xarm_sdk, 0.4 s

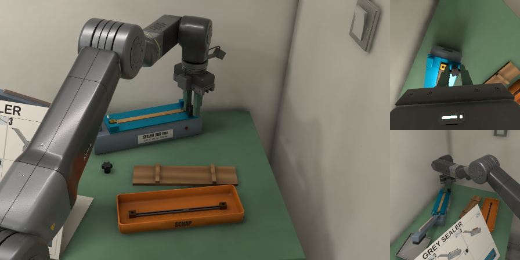R 823 19 85, 0 0 -100, -39 -92 0, 25. Base. Camera -238 -389 780, 78 29 -56, 38 -92 5
arm.set_servo_cartesian([822.7, 18.8, 84.5, -179.8, -0.1, -22.8])
arm.set_gripper_position(191)
base.move(0.0, 0.0, 0.0)

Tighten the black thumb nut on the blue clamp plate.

arm.set_servo_cartesian([822.8, 18.6, 84.6, -179.9, 0.0, -32.0])
arm.set_gripper_position(3)
